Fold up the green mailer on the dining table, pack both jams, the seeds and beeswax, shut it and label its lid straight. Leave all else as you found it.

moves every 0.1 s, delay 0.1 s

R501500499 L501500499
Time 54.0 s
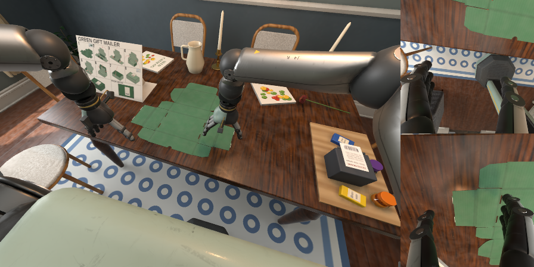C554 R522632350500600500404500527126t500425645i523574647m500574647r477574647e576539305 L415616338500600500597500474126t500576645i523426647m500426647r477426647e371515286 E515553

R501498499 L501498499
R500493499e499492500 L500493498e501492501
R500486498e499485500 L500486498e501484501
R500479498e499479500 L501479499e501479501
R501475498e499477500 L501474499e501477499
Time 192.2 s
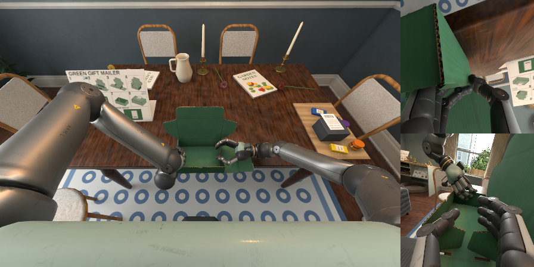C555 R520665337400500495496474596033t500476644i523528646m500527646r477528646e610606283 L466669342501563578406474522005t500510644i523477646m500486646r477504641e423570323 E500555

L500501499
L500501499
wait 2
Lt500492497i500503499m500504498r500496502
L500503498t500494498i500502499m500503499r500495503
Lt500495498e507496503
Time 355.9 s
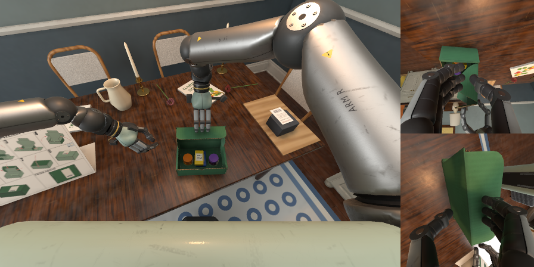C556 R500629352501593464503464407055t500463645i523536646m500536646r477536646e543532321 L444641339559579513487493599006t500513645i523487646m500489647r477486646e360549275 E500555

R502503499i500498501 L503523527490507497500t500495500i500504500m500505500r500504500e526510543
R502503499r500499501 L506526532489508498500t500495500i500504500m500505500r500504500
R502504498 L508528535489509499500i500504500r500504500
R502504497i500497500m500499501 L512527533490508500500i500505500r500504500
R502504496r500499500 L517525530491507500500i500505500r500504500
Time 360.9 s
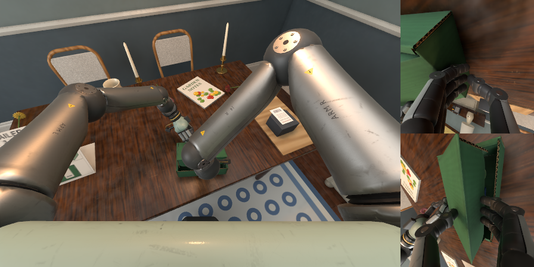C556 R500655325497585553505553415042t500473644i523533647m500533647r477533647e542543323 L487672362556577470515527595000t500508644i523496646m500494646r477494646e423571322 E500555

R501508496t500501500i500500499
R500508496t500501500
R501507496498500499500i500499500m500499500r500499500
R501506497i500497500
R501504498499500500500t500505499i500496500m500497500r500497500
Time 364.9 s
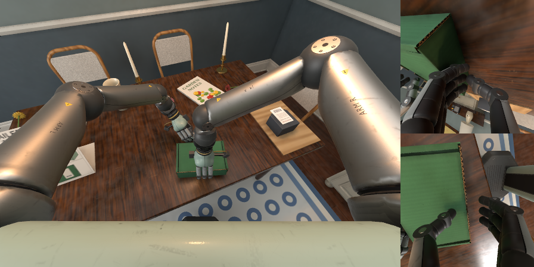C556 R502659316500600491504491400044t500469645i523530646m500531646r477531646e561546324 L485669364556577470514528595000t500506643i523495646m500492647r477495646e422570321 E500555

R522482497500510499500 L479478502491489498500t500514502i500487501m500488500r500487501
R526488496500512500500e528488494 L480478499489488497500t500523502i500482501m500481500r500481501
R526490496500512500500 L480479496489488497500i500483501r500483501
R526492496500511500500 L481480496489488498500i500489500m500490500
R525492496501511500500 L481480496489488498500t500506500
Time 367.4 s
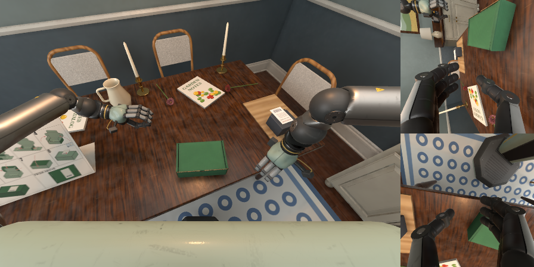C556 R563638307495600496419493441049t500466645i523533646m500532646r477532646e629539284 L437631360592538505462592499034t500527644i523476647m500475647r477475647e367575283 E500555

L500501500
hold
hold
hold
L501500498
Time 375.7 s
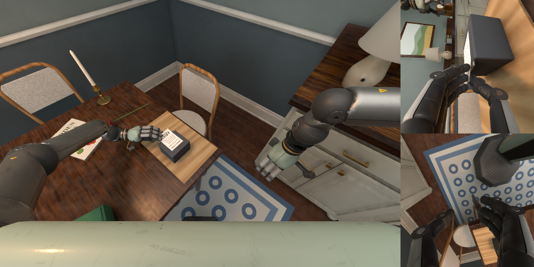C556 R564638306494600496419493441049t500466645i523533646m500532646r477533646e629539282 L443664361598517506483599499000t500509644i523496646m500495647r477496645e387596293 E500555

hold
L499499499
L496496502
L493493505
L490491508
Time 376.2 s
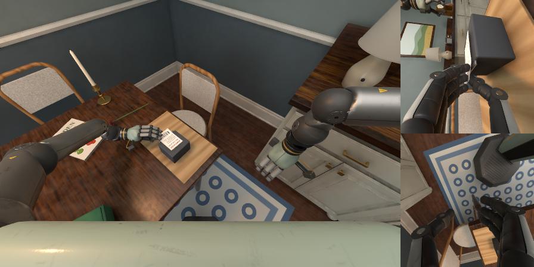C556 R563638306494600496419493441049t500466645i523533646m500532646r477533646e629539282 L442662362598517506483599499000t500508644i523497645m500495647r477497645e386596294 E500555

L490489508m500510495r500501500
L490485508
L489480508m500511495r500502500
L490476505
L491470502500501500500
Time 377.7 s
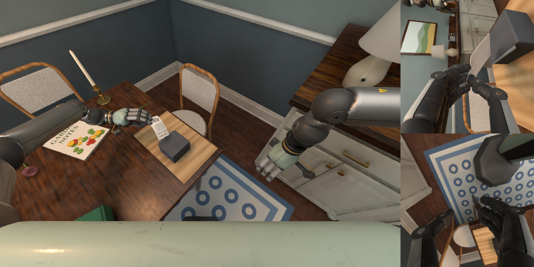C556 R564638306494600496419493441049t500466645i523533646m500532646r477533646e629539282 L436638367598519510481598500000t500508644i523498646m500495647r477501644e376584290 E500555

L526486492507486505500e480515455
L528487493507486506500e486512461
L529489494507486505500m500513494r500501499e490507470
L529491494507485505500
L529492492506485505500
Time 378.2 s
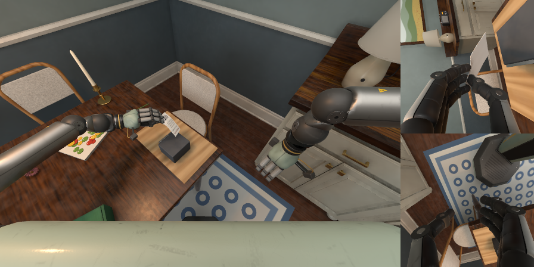C556 R564638307494600496419493441049t500466645i523533646m500532646r477533646e629539283 L451632364590526536470595506000t500508644i523498646m500495647r477501644e365591268 E500555

L532493491507485505500
L533496491507485505500
L533497492507485505500
L533499492508485506500
L533500492508485506500
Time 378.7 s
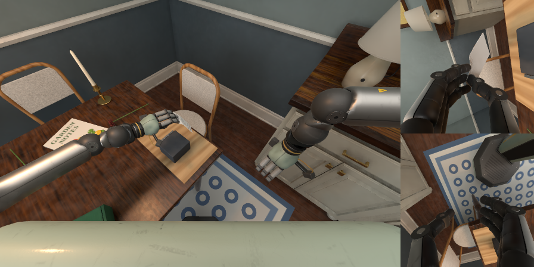C556 R564638307494600496419493441049t500466645i523533646m500532646r477533646e629539283 L468630361573528563459591508000t500508644i523498646m500495647r477502643e366596260 E500555

L532501492507485505500
L532501492507485505500
L532501493507485506500
L533501493507485506500
L534502493507486505500
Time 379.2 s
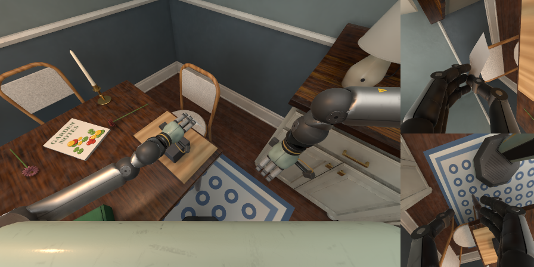C556 R564638307494600496419493441049t500466645i523533646m500532646r477533646e629539283 L485630358549524583447585506000t500508644i523498646m500495647r477502643e381616258 E500555

L532502493507486505500e568540492
L532502493507485506500t500491496m500514493r500499500
L526502494505487505500
L514501497503493503500
hold
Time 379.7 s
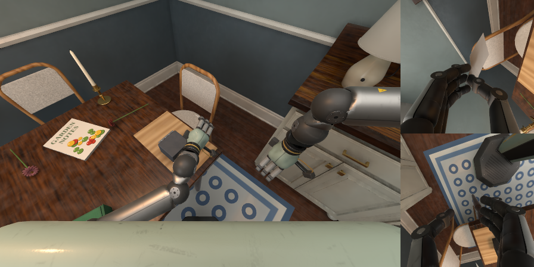C556 R563639307494600496419493441049t500466645i523533646m500532646r477533646e628539283 L500631355526519595439579501000t500508644i523498646m500495647r477501643e416636252 E500555

hold
hold
hold
hold
L499500499
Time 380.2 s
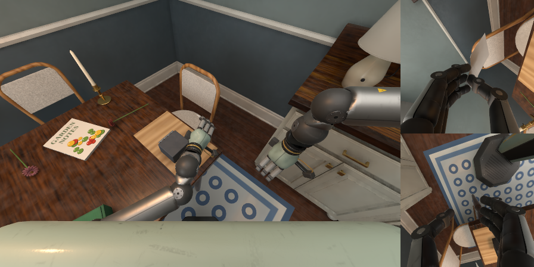C556 R563639307494600496419493441049t500466645i523533646m500532646r477533646e629539283 L501631355525518595438579501000t500508644i523498646m500495647r477501643e419637252 E500555

hold
hold
hold
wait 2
B500500503
B499499509
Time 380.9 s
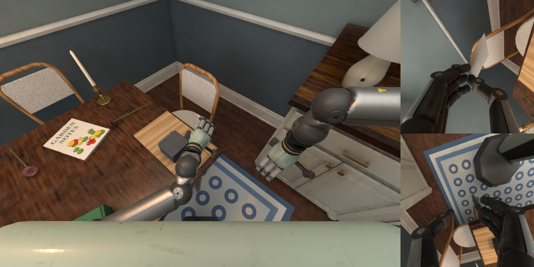C556 R563639307494600496419493441049t500466645i523533646m500532646r477533646e629539283 L500630355525518595438579501000t500508644i523498646m500495647r477501643e418637252 E500555

B498498517
B498497525
B497496532
B496495538
B496494544
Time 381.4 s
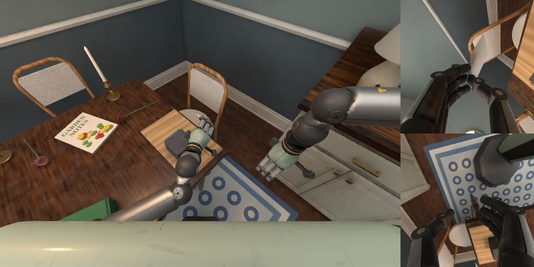C556 R563639307494600496419493441049t500466645i523533646m500532646r477533646e629539283 L500630355525518595438579501000t500508644i523498646m500495647r477501643e418637252 E500555

B496493551
B495492556
Lt500492497i500501500m500515493r500500501 B495492562
B494492566
B494491570
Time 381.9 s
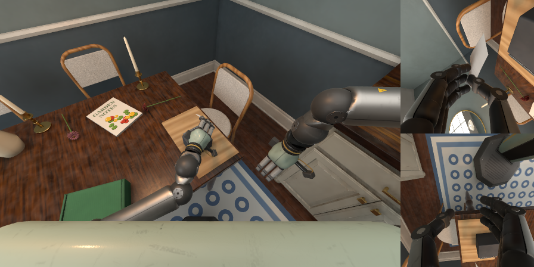C556 R563639307494600496419493441049t500466645i523533646m500532646r477533646e629539283 L500630355525518595438579501000t500508644i523498646m500495647r477501643e418637252 E500555

B494490574
B494490576
B493490579
B493489581
Lt500491496r500501499 B493489581
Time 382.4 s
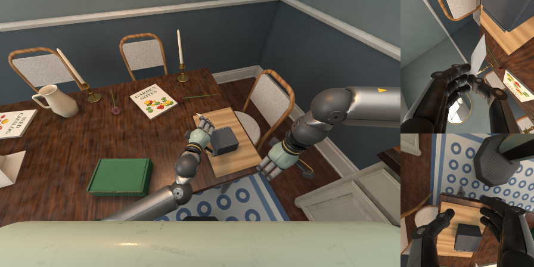C556 R563639307494600496419493441049t500466645i523533646m500532646r477533646e629539283 L500631355525518595438578501000t500508644i523497646m500495647r477501644e418637252 E500555

B493489584
B493490581
B493490581
B494489580
B494489578
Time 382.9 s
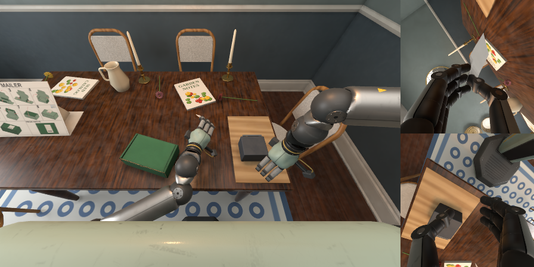C556 R563639307494600496419493441049t500466645i523533646m500532646r477533646e629539283 L500630355526518595438579501000t500508644i523497646m500495647r477502643e418637252 E500555

B494490574
B494491571
B494491568
B494492563
B495493557
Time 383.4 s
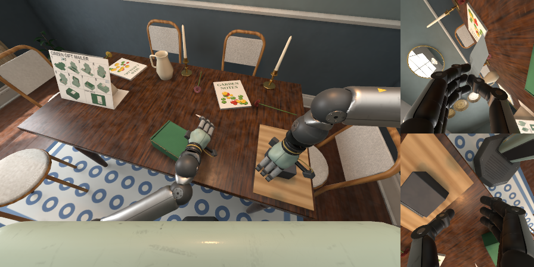C556 R563639307494600496419493441049t500466645i523533646m500532646r477533646e629539283 L500630355526518595438579501000t500508644i523497646m500495647r477502643e418637252 E500555

B496494551
B496494545
B496495538
B497496532
B498497525
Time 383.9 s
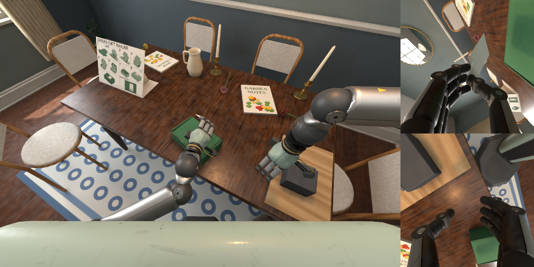C556 R563639307494600496419493441049t500466645i523533646m500532646r477533646e629539283 L500631355526518595438579501000t500508644i523497646m500495647r477502643e418637252 E500555

B498498518
B499499511
hold
hold
R487502518500498500500 L500512500501500501500
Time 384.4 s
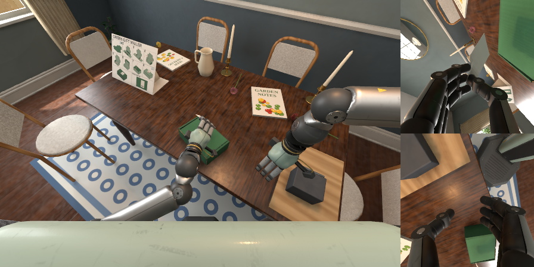C556 R563638307494600496419493441049t500466645i523533646m500532646r477533646e629539283 L500630355526518595438579501000t500508644i523497646m500495647r477502643e418637252 E500555

R475504536500496500500 L502523501503501502500
R470506543500495500500 L501528502503501502500
R471505542500496500500e466495535 L500526502502501502500
R473506537500497500500e467496531 L502522499502501502500
R474508530 L501518498
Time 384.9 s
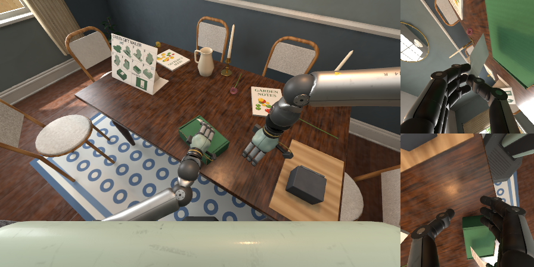C556 R552640324495600495423493436049t500466645i523533646m500532646r477533646e615537299 L501641356526516595436576505000t500508644i523497646m500495647r477502643e418637251 E500555

R477508523 L499515497
R481507518 L496512496
R485506514 L493511494
R488505510 L491511492
R491503507 L491512492
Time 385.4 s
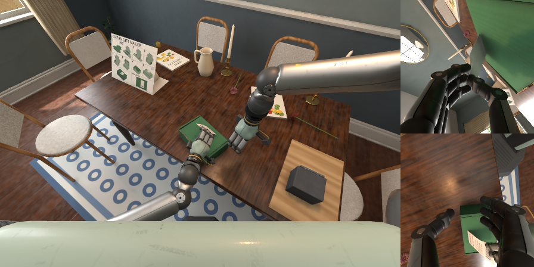C556 R541644337495600495424493435049t500466645i523533646m500532646r477533646e602539310 L500649355526515595435576506000t500508644i523497646m500495647r477502643e417637249 E500555

R493502505 L492512493
R495503504 L493512494t500492497m500515492r500499501
R496503503 L494511494
L496507496
hold
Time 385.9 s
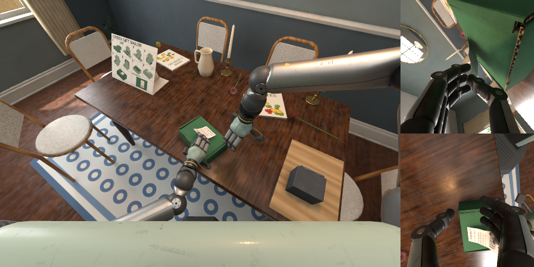C556 R537646341495600495424493435049t500466645i523533646m500532646r477533646e598540313 L496655351527515595435576506000t500508645i523497646m500495647r477501644e413636246 E500555

hold
hold
Lr500501499
hold
R498500500 L499501499
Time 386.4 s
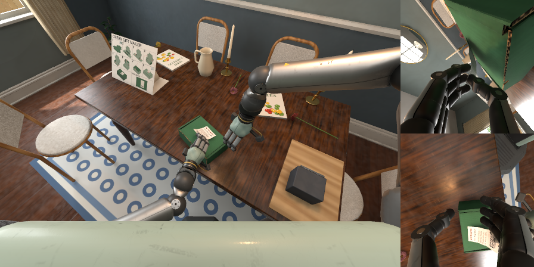C556 R537646341495600495424493435049t500466645i523533646m500532646r477533646e598540313 L496655351526515595435576506000t500508645i523497646m500495647r477501644e413636246 E500555

hold
hold
hold
L498500501499502499500
L496499502498503498500
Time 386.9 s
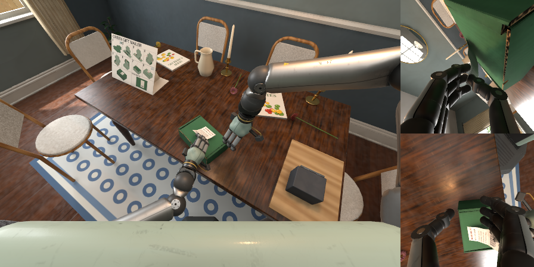C556 R537646341495600495424493436049t500466645i523533646m500532646r477533646e598540313 L496656351526515595435576506000t500508645i523497646m500495647r477502643e413636245 E500555

L496499502498504498500
L496500501498504498500
L498500501498502498500
hold
hold
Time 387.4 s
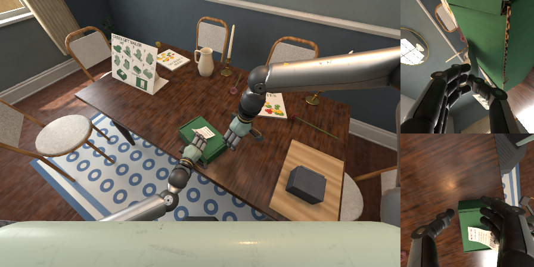C556 R537646341495600495424493436049t500466645i523533646m500532646r477533646e598540313 L494655353532518593438578507000t500508645i523497646m500495647r477502643e408634247 E500555

hold
R491506516499499502500t500496500i500504500m500504500r500504500
R483512534498499503500t500493500i500507500m500508500r500507500
R480515540497500503500t500490500i500510500m500511500r500510500e465510517
R480514540497500503500t500491500i500509500m500509500r500509500
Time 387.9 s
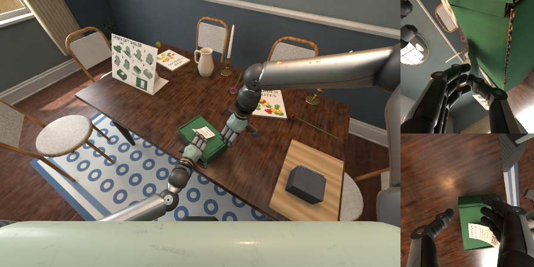C556 R533648349492599494425490435054t500463645i523536646m500535646r477535646e592542316 L494655353532518593438578507000t500508645i523497646m500495647r477502643e407634248 E500555

R480514539498500503500t500493500
R479516536499500503500
R477520533499500502500
R476523527500500501500
R481521517 L500501500
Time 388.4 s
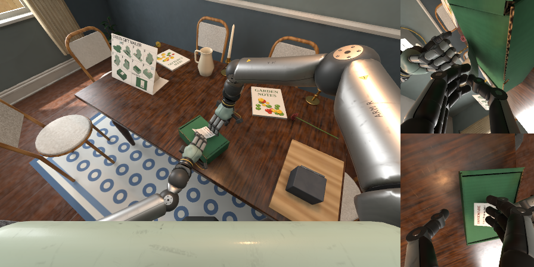C556 R522657370487598488425483436071t500455645i523544646m500544646r477544646e570551324 L494655353532518593438578507000t500508645i523497646m500495647r477502643e408634247 E500555

R490516508 L502501501
R497513501 L504500501
R499511498 L504500501
R500507499
hold
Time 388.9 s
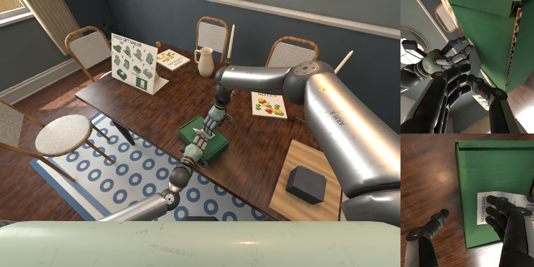C556 R516666374487599489425483436072t500454645i523544646m500544646r477544646e559559324 L496655353532518593438578507000t500508645i523497646m500495647r477502643e409635248 E500555

Rm500500501
hold
Ri500499501r500501501
R500503498
R500504498i500499500
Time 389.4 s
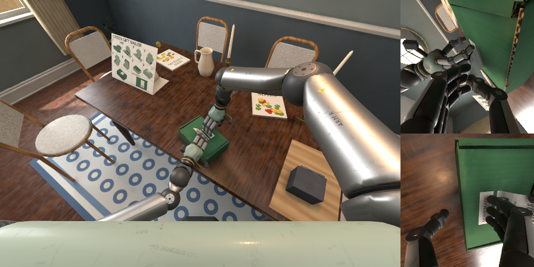C556 R516666375487598489426482436073t500454645i523545646m500545647r477544646e559559324 L496655354532518593438578507000t500508645i523497646m500495647r477501643e409635248 E500555

R500505498r500499500
R500506499 Lt500494497i500500499m500511494
L500500499t500498499i500501500m500504498
R500506498 Lt500501500i500499500m500499500r500499500
L500499499
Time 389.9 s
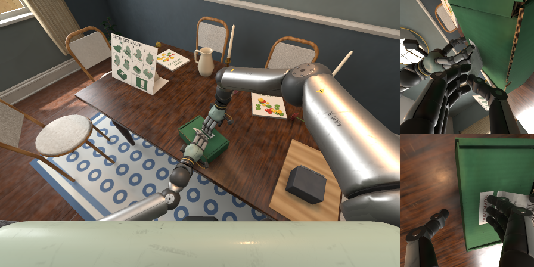C556 R516666375486598488426482436073t500454645i523545646m500545647r477545647e559560325 L496655354532518593438578507000t500509645i523497646m500495647r477501643e409635248 E500555

Lt500501500i500498500m500499500r500498500
Ri500498501 L499499500t500501500m500499500r500498500
Rm500499501r500498500 Lt500503499i500496500m500497499r500496500
L500499500t500507499i500491500m500492499r500491501
L500499499t500512499i500488500m500489499r500486502
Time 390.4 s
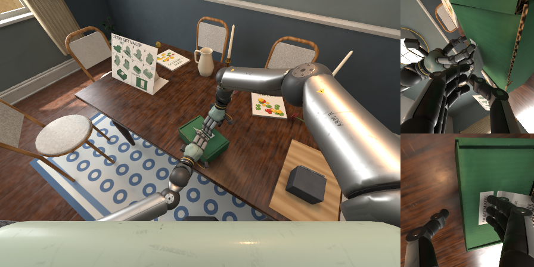C556 R516666375486598488426481436073t500454645i523545646m500545647r477545647e559560325 L495654354532518593438578507001t500511645i523495646m500493647r477499643e409634248 E500555

L500499499t500512500m500491500r500487503
Rm500499500 Lt500511500m500495500r500490502
L497500497t500508500e495497502
Ri500498500 L493500494r500497501e491496500
Rm500498500 L491501492t500502500
